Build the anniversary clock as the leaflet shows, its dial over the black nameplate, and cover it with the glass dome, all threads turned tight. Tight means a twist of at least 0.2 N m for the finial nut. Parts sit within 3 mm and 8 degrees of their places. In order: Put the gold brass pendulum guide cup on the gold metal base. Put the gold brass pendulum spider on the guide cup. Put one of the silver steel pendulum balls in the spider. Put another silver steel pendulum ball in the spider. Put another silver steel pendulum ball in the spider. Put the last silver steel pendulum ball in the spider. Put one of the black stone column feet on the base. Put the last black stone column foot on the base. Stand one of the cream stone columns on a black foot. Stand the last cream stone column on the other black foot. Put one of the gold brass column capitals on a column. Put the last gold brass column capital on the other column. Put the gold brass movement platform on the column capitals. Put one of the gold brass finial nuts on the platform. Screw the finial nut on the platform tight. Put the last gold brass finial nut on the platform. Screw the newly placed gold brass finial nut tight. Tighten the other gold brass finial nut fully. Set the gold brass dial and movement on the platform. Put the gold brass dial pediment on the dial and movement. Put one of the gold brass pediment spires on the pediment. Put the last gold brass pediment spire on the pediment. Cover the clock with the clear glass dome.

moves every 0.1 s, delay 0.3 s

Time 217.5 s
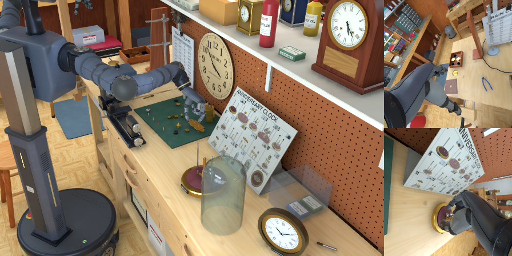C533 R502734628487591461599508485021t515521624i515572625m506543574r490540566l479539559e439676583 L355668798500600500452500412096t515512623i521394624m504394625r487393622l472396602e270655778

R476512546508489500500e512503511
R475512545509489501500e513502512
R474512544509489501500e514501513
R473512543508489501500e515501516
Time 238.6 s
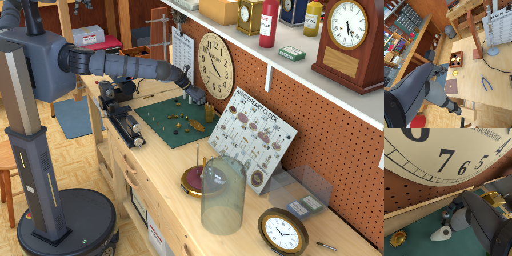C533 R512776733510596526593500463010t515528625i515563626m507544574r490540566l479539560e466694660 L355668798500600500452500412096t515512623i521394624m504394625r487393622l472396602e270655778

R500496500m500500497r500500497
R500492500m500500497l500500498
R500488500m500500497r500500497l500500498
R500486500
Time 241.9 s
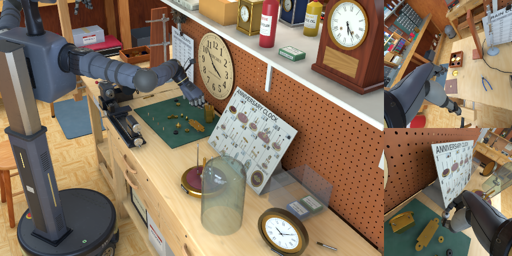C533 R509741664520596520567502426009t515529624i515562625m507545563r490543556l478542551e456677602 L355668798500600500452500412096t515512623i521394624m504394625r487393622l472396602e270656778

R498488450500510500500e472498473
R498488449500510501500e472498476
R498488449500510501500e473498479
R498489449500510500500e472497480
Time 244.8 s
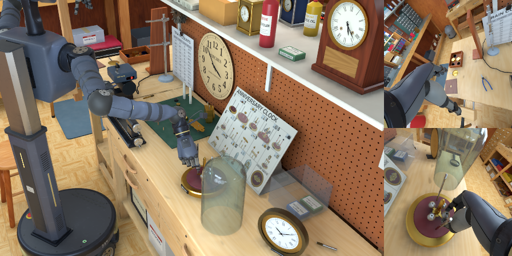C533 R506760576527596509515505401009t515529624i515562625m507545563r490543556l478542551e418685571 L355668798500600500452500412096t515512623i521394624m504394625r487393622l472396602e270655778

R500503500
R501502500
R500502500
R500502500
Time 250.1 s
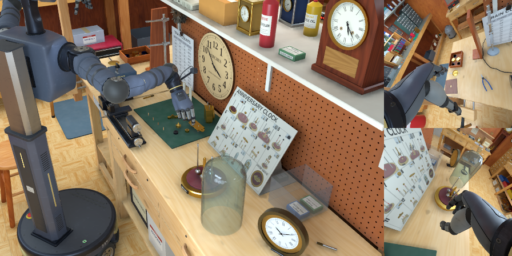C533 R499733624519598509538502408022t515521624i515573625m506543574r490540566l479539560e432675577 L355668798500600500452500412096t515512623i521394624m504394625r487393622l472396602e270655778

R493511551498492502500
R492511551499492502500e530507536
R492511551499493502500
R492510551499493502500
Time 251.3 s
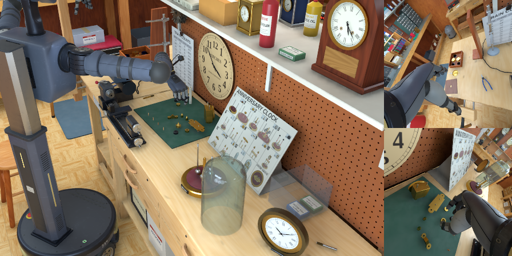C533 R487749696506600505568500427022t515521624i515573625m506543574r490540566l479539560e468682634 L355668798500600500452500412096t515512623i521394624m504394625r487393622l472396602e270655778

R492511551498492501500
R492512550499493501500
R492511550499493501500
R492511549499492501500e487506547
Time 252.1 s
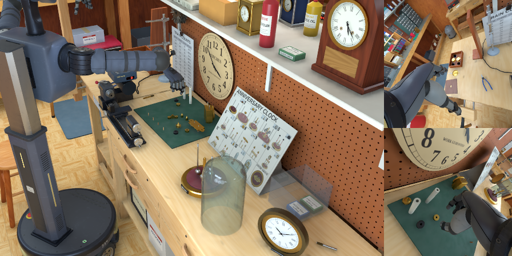C533 R481758738501600501582500443022t515521624i515573625m506543574r490540566l479539560e464687672 L355668798500600500452500412096t515512623i521394624m504394625r487393622l472396602e270655778

R500513506500499500500
R500514503
R500513501
R500508500
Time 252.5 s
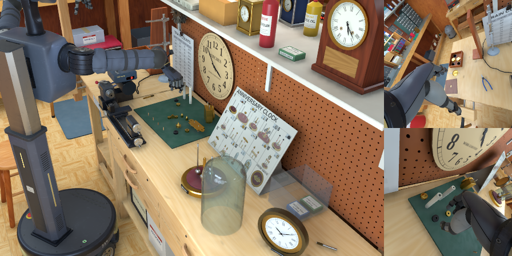C533 R479763747499600500585500447022t515521624i515573625m506543574r490540566l479539560e460690683 L355668798500600500452500412096t515512623i521394624m504394625r487393622l472396602e270655778

hold
hold
hold
hold
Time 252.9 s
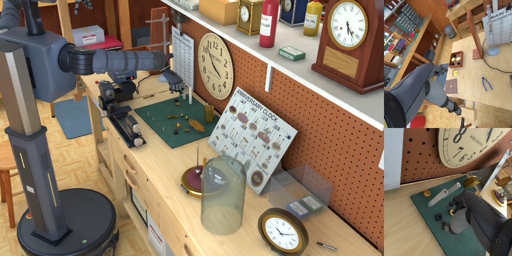C533 R479767747500600500585500448022t515521624i515573625m506543574r490540566l479539560e458693685 L355668798500600500452500412096t515512623i521394624m504394625r487393622l472396602e270655778

R500507500
R500513500
R500516500
R500516500
R500515500
R500512500
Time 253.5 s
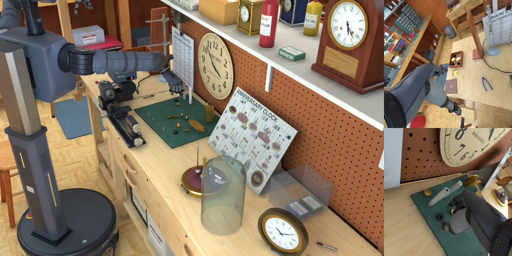C533 R479770747500600500585500448022t515521624i515573625m506543574r490540566l479539560e457694685 L355668798500600500452500412096t515512623i521394624m504394625r487393622l472396602e270655778

R500507500
hold
R499502500
Rt500505500i499496500
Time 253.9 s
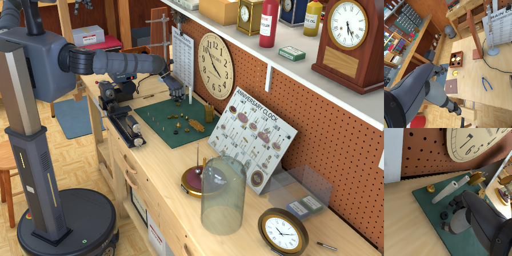C533 R479776748500600500585500447022t515521624i515573625m506543574r490540566l479539560e456698686 L355668798500600500452500412096t515512623i521394624m504394625r487393622l472396602e270655778

Rt500506500i500495500
hold
Rt500505500i500494500
Rt500504500i500494500
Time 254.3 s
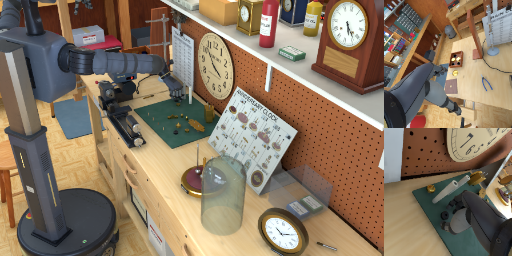C533 R480776748500600500585500447020t515523624i515573626m506543574r490540566l479539560e456698686 L355668798500600500452500412096t515512623i521394624m504394625r487393622l472396602e270655778

Rt500504500i500493500
Rt500504500i500492499
Rt500504500i501491499
Rt500504500i501494499
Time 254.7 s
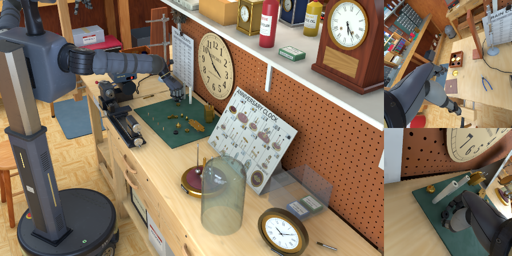C533 R480776748500600500585500447012t515529624i515570626m506543574r490540566l479539560e456698686 L355668798500600500452500412096t515512623i521394624m504394625r487393622l472396602e270655778

Rt500504499i501493499
Rt501508497i502488497m500500497r500500498l500501498
Rt501512495i502484495r500500497l501500497
Rt501512496m500500497
R499499500i502485496m500500497r500500497l501500497e501496500
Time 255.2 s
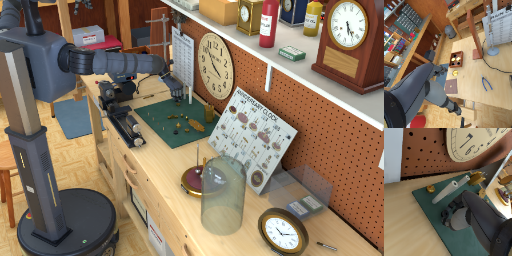C533 R480776748500600500585500447008t515532625i515567626m506543574r490540566l479539560e456698686 L354668797500600500452500412096t515512623i521394624m504394625r487393622l472396602e270655778

R499495500t501513496m500500497r500500497e502494500
R500490500m500500497l500500498e503492497
R500486500m500500497r500500497l500500498
R500485499
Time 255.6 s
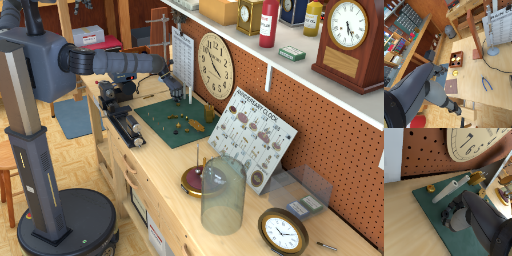C533 R479776748500600500585500448008t515531624i515565626m506544570r490540562l479539556e456697687 L355668798500600500452500412096t515512623i521394624m504394625r487393622l472396602e270655778

R500487499m500500497r500501497l500501498
R500492500
Rm500500497l500501498
Rm500501498r499501498
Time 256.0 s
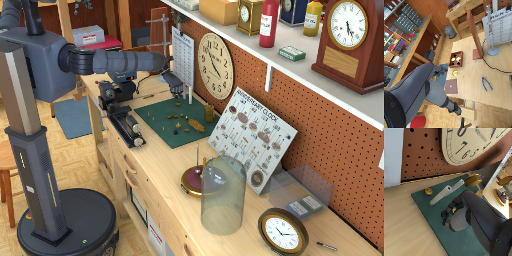C533 R479770747500600500585500448008t515531624i515565626m506544567r490540559l479539553e457694686 L355668798500600500452500412096t515512623i521394624m504394625r487393622l472396602e270655778

hold
R500499500
R500493500m500501499r500502499l500501500
R500487499
R500485497
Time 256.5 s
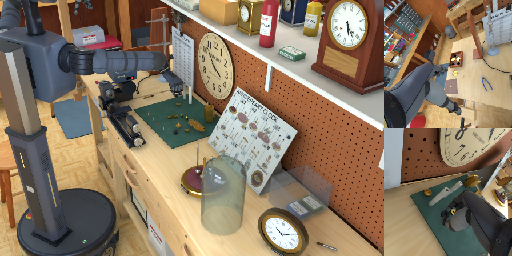C533 R479769748500600500585500448008t515531624i515565626m506544564r490542556l479541551e458693685 L355668798500600500452500412096t515512623i521394624m504394625r487393622l472396602e270655778

R501486494500499500500
R502489487
R504492479500499500500
R506492466500498500500
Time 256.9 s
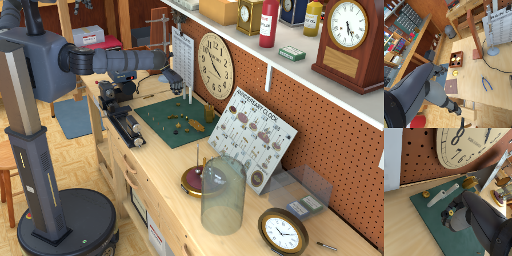C533 R479765747500600500585500448008t515531624i515565626m506545563r490543556l478541551e459691684 L355668798500600500452500412096t515512623i521394624m504394625r487393622l472396602e270655778

R508490455500497500500e517487454
R508488449500497500500
R508487448500497500500
R508488448499496500500
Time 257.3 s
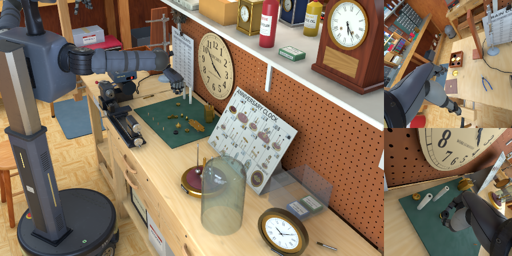C533 R481760738500600500586500450008t515531624i515565626m506545563r490543556l478541551e464689673 L355668798500600500452500412096t515512623i521394624m504394625r487393622l472396602e270655778

R508488449499496500500
R509488449500497500500
R509488448500497500500
R509488447499497500500
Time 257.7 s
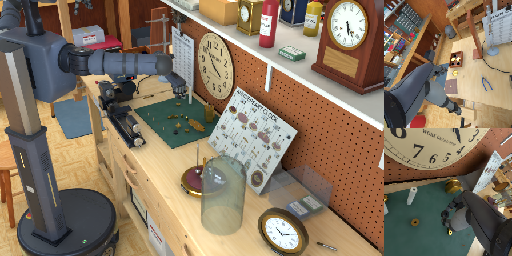C533 R485755715500600500589500455008t515531624i515565626m506545563r490543556l478541551e469684650 L355668798500600500452500412096t515512623i521394624m504394625r487393622l472396602e270656778

R508488448499497500500
R508489448500496500500
R509489448500496500500
R509488448499497500500
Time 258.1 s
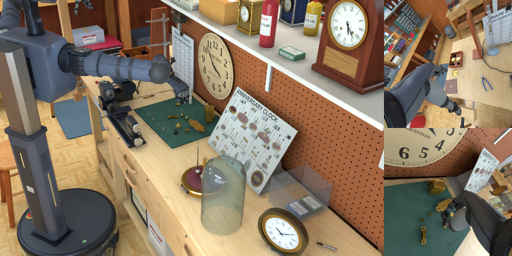C533 R489750692501600500591499459008t515531624i515565626m506545563r490543556l478541551e466681624 L355668798500600500452500412096t515512623i521394624m504394625r487393622l472396602e270656778

R508488448499497500500e466497451 Le500499500
R508489448500497500500
R508490448500497500500
R509489447500497499500
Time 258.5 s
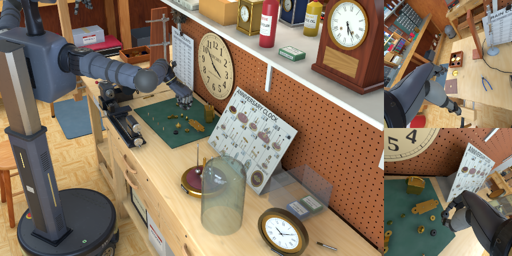C533 R492744669501600500593499464008t515531624i515565626m506545563r490543556l478541551e455678600 L355668798500600500452500412096t515512623i521394624m504394625r487393622l472396602e270656778

R509489448500496499500e457496467
R508489448500496500500e458499473
R508489448500497500500
R509490447500497499500
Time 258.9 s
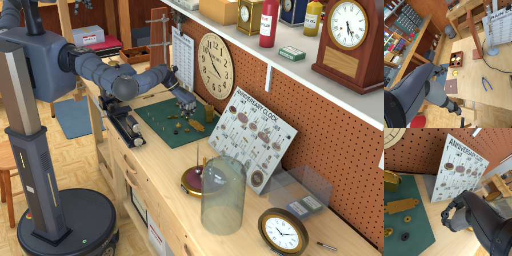C533 R496740645501600500595499469008t515531624i515565626m506545563r490543556l478541551e437676581 L355668798500600500452500412096t515512623i521394624m504394625r487393622l472396602e270655778

R509489448500497499500
R508490448500497500500
R509490448500496500500e475495492
R509490449500496499500e479498494
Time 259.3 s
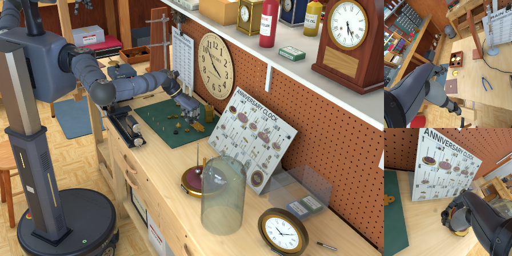C533 R500735622502600500597498474008t515531624i515565626m506545563r490543556l478541551e419674571 L355668798500600500452500412096t515512623i521394624m504394625r487393622l472396602e270656778

R508491451499497499500e482500495
R506493462499498499500e488500497
R504496474
R502502485500499500500
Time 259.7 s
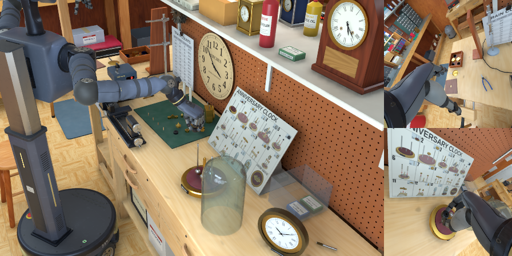C533 R504731599502600500598498480008t515531624i515565626m506545563r490543556l478541551e408672567 L355668798500600500452500412096t515512623i521394624m504394625r487393622l472396602e270655778

R501509492
R501513497
R500514499
R500508500
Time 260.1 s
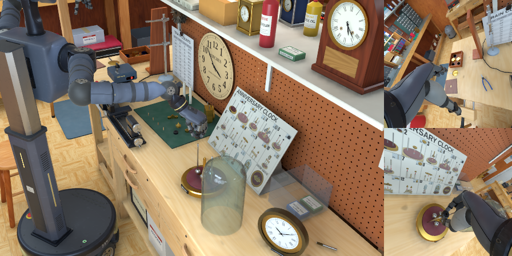C533 R506729586502600500598498482008t515531624i515565626m506545563r490543556l478541551e404672566 L355668798500600500452500412096t515512623i521394624m504394625r487393622l472396602e270655778

hold
hold
hold
R500501500
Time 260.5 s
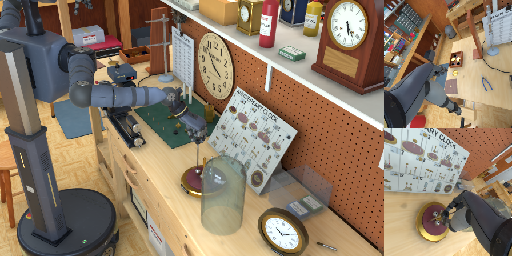C533 R506734585502600500598498482008t515531624i515565626m506545563r490543556l478541551e405674566 L355668798500600500452500412096t515512623i521394624m504394625r487393622l472396602e270655778

R500503500
R501503500
R501503500
R500503500
R499503500
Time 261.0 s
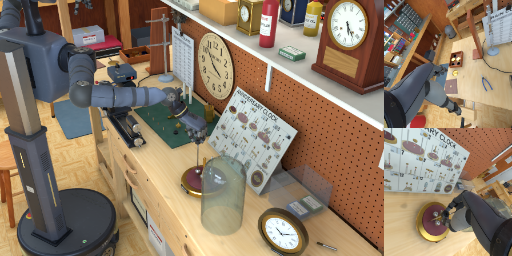C533 R506735585502600500598498482008t515531624i515565626m506545563r490543556l478541551e405674566 L355668798500600500452500412096t515512623i521394624m504394625r487393622l472396602e270655778

R499502500
R500502500
R500502500
hold
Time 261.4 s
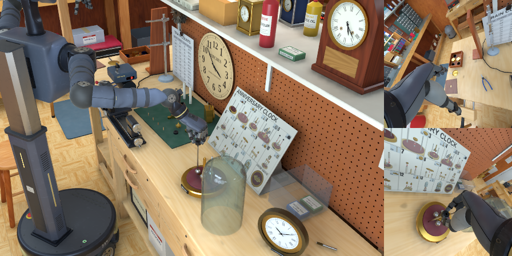C533 R506736585502600500598498482008t515532624i515565626m506545563r490543556l478541551e405674566 L355668798500600500452500412096t515512623i521394624m504394625r487393622l472396602e270655778

hold
hold
R500503500499500501500
R500506500498500501500
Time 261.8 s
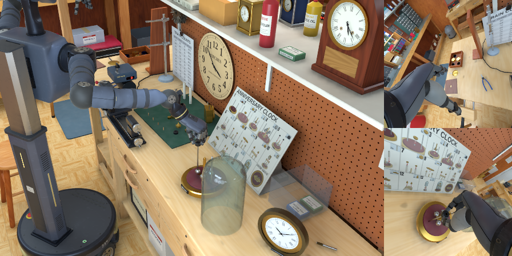C533 R506737585502600500598498482008t515532624i515565626m506545563r490543556l478541551e405675566 L355668798500600500452500412096t515512623i521394624m504394625r487393622l472396602e270655778

R500506501494500501500
R500505502489500502500
R500505503485500503500
R501505504483500503500
R501504504482500503500
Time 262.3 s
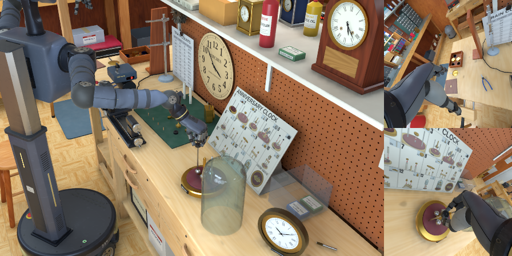C533 R506739585501600495598498483008t515532624i515565626m506545563r490543556l478541551e407674566 L355668798500600500452500412096t515512623i521394624m504394625r487393622l472396602e270655778

R500504503482500503500e521497508
R500505503482500503500
R501506503482501503500
R501506503482501503500
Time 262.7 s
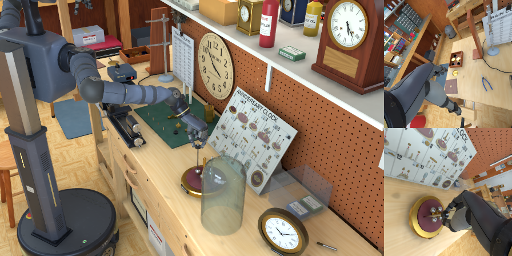C533 R506741586497596471599498483008t515532624i515565626m506545563r490543556l478541551e415670569 L355668798500600500452500412096t515512623i521394624m504394625r487393622l472396602e270655778

R500506503482500503500
R500506503483500503500t502512497
R501507503485500503500
R500508502488500502500
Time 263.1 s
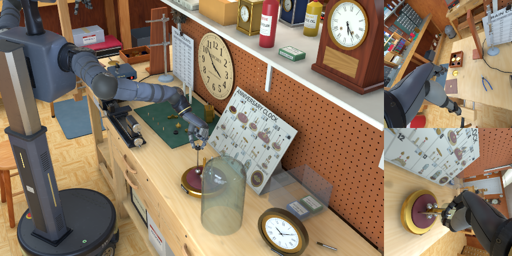C533 R506743586492582443598498483008t515532624i515565626m506545563r490543556l478541551e428668575 L355668798500600500452500412096t515512623i521394624m504394625r487393622l472396602e270655778

R500509501492500501500
R500516500t502514496
R500523500
R500527500
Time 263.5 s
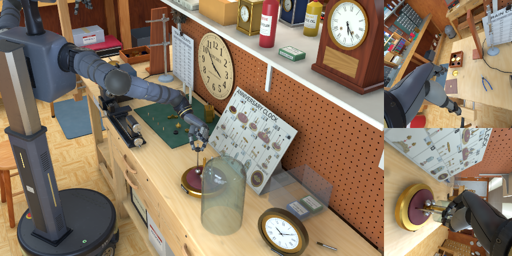C533 R506745586490569429599498483009t515531624i515565626m506545563r490543556l478541551e435669580 L355668798500600500452500412096t515512623i521394624m504394625r487393622l472396602e270655778

R500528500
R500528500e513510511
R500527500e512509511
R500523500e512508511
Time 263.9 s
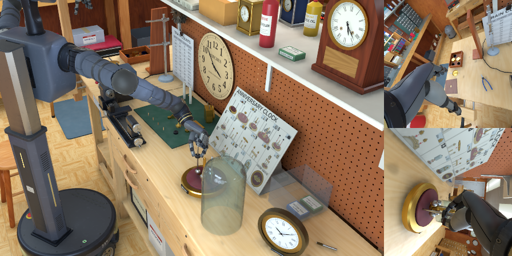C533 R506754586489567426599498483008t516531624i515565626m506545563r490543556l478541551e440670584 L355668798500600500452500412096t515512623i521394624m504394625r487393622l472396602e270655778

R500518500
R500514500
R500511500
hold
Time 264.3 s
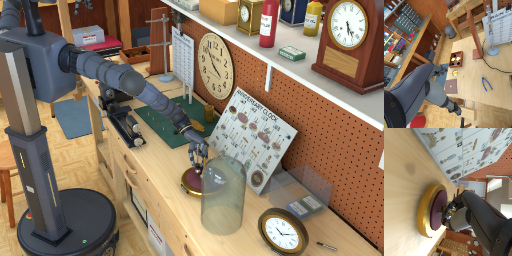C533 R507767586489567426599498483008t516531624i515565626m506545563r490543556l478541551e447675590 L355668798500600500452500412096t515512623i521394624m504394625r487393622l472396602e270655778

R500502500
hold
hold
Rt502510497i502489497
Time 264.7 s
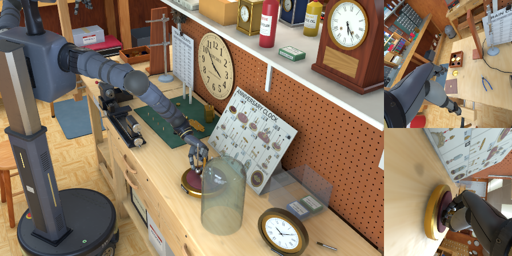C533 R507770586489567426599498483008t515531624i515565626m506545563r490543556l478541551e449675592 L355668798500600500452500412096t515512623i521394624m504394625r487393622l472396602e270655778

Rt500503499i500496499
Rt500499500i500501500
Rt500498500i500502500
Rt501497500i500503500
Rt501496500i500504500
Rt501494500m500499505r500498504l500499502
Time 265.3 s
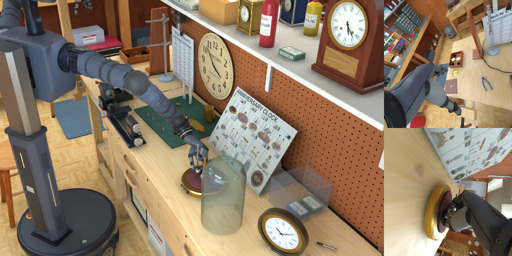C533 R507771586489567427599498483010t515530624i515566626m506545563r490543556l478541551e449675592 L355668798500600500452500412096t515512623i521394624m504394625r487393622l472396602e270655778

Rt501494500i500501499m500498507r500499503l501498505
Rm500499508r500498507l500499504
Rt501497501i500499500m500500506r500499504
Rt502498501m500500505l500500502
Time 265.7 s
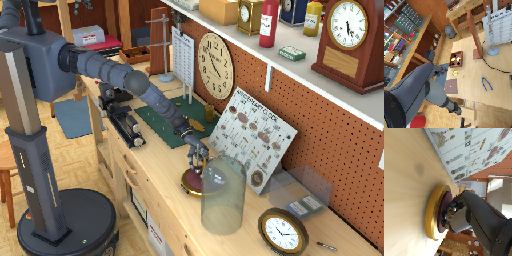C533 R507771586489567427599498483015t514527624i515570626m506545563r490543556l478541551e449675592 L355668798500600500452500412096t515512623i521394624m504394625r487393622l472396602e270655778

Rm500500502r500500502
Rm500500502r500500502
Rr500500502l500500502
R499499500t502499500r500500502
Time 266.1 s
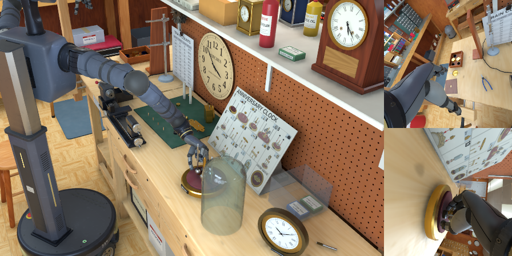C533 R507771586489567427599498483019t514523624i515570626m507544572r490541562l478540556e449675592 L355668798500600500452500412096t515512623i521394624m504394625r487393622l472396602e270655778

R499494500
R500489500t501497500i500503500r500499501l501500501
R499486502501501500500t499498500
R498485505501502500500t499499500i500504500
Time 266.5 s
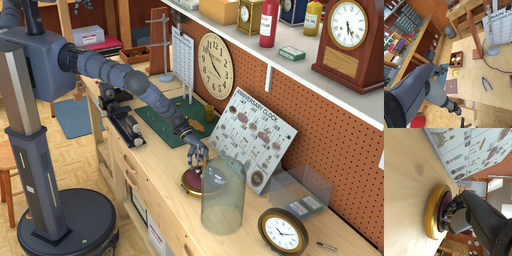C533 R506769586489567427599498483019t516522625i515569626m507543574r490541565l478540558e448675591 L355668798500600500452500412096t515512623i521394624m504394625r487393622l472396602e270655778

R497490510503503499500l500499501
R495495517505504498500i500501500
R492497527508507497500
R489496536510510496500
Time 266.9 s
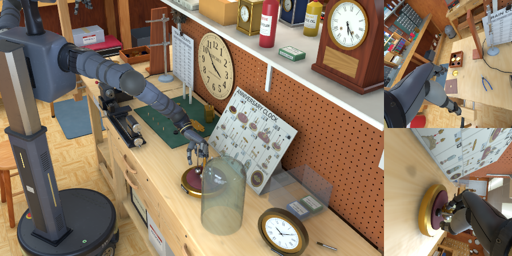C533 R505764589487569429598498480023t515521625i515573626m507544574r490540566l479540559e445674589 L355668798500600500452500412096t515512623i521394624m504394625r487393622l472396602e270655778

R487495541512511495500
R486495544513511495500e503508502
R485496544512511495500
R486496544512512494500
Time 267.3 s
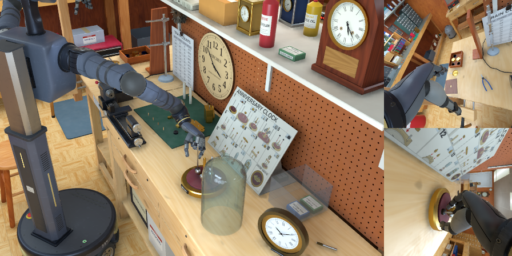C533 R502763602484578439595496469023t515521625i515573626m507544574r490540566l478539560e446675589 L355668798500600500452500412096t515512623i521394624m504394625r487393622l472396602e270655778

R486497543512512494500
R485497543512511494500
R485498544512511493500
R485498544512512493500
